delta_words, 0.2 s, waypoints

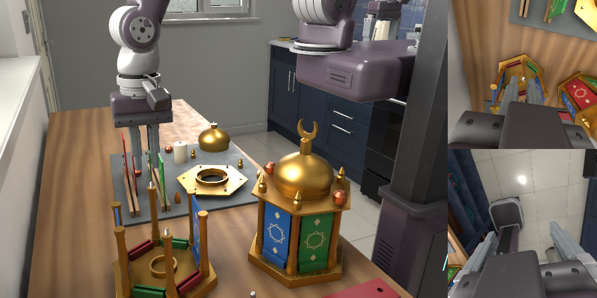R 506 136 1221, 0 100 0, 92 0 39, 94. L -139 268 584, 0 100 -1, 94 1 33, 18. Base. Camera 464, 0 39 92, 100 0 0

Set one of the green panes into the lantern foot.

R left 1 L left 5 down 2 away 55 tipaway 1 B500500500
